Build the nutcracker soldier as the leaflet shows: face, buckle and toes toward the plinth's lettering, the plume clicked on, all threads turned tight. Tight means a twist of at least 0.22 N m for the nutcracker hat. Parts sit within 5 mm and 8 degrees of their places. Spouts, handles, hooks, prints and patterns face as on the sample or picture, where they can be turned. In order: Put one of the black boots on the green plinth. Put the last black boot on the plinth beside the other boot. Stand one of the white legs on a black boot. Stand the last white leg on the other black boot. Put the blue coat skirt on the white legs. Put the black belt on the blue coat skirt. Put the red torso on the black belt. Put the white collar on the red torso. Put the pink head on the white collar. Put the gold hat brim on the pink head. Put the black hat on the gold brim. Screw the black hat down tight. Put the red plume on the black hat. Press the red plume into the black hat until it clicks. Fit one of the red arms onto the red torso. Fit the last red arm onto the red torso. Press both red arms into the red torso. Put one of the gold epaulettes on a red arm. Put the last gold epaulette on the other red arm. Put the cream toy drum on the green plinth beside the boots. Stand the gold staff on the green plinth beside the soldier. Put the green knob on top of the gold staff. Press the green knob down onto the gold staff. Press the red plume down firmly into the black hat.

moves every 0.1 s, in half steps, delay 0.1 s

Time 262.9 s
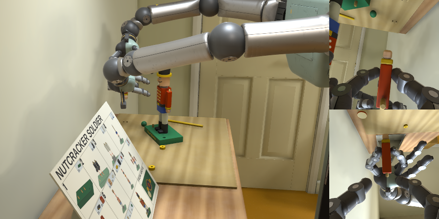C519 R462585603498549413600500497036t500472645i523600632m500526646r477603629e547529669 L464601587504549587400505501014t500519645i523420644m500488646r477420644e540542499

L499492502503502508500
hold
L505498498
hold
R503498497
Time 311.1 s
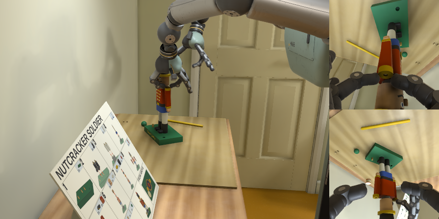C519 R522591642476587456588500452045t500467629i523602629m500530631r477602629e606535704 L503600592501590543401507488014t500518629i523422645m500486631r477422645e543514499

L503512499
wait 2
L503508499t500483489m500526482
L503506499
L504504500
L504502500499500504500
L504502500497500507500
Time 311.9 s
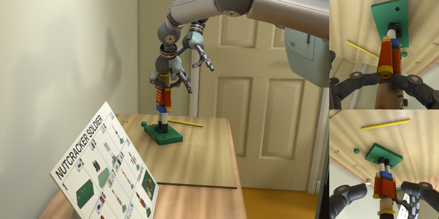C519 R522591642476587456588500452045t500467629i523602629m500530631r477602629e606535704 L503600592502591542401507488014t500518629i523422645m500486631r477422645e543514499

L504502500497500507500
L504502500497500507500
L504502500498500506500
Lm500525484
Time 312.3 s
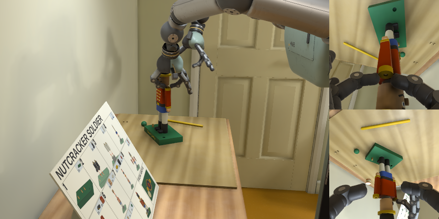C519 R522591642476587456588500452045t500467629i523602629m500530631r477602629e606535704 L504600592497591540401502488014t500518629i523422645m500486630r477422645e543513499

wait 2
Lt500491495m500513493
L503500499t500501500m500501500
Lm500500501
L503498499t500501500m500499500
Lt500501500m500498500
Lt500502500m500498500
L503496497t500505500i500494497m500494500r500494497
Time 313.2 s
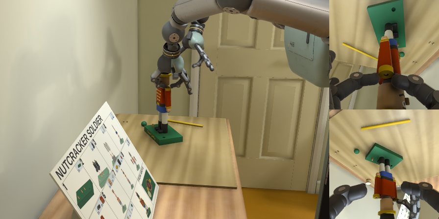C519 R522591642476587456588500452045t500467629i523602629m500530631r477602629e606535704 L504600592496592540401501488016t500519629i523422645m500486631r477422645e543512500

L504492495t500507500i500486492m500492500r500486492
L503486493t500505500i500481489r500481489
L504480491i500485490r500485490
L504478489t500501500i500488491r500488491
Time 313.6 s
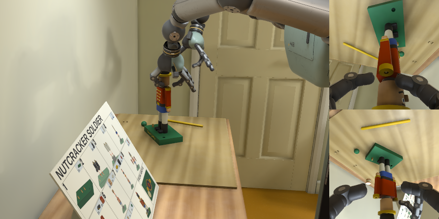C519 R522591642476587456588500452045t500467629i523602629m500530631r477602629e606535704 L504598591496592540401501487029t500525629i523404635m500478631r477404635e543511498

L504482491i500495496m500499500r500495496
L502490494
L501496496i500496496r500496496
Lt500499500i500496497r500497497
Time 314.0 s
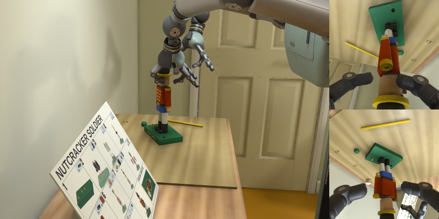C519 R522591642476587456588500452045t500467629i523602629m500530631r477602629e606535704 L504596590496592540401501488030t500525629i523400632m500477631r477400632e544510497

Lr500497497
Li500496496
Lt500506506m500494506
Lt500519514i500499499m500478515
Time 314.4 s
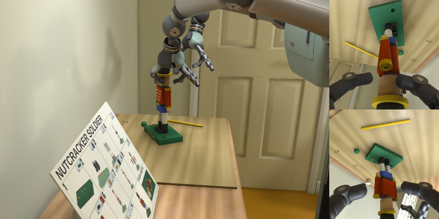C519 R522591642476587456588500452045t500467629i523602629m500530631r477602629e606535704 L504596590496592540401501488030t500525629i523398629m500477631r477401632e544510497

Lt500538517m500460516
Lt500542512m500456510r500497498
hold
Lt500519499m500484499r500497497
